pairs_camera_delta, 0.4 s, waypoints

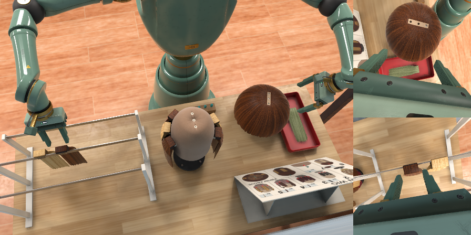R -397 77 948, 7 73 68, -98 19 -10, 48. L 489 -79 1115, -49 30 82, 18 -89 43, 110. Base. Camera 1205, 0 -43 -90

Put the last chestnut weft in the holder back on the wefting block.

R: position x=+4 y=+24 z=+20 rotation rx=-0.1 ry=-0.1 rz=+0.0 | L: position x=+0 y=+0 z=-1 grip=-1 | base forward=+0 left=+0 turn_left=+0.0
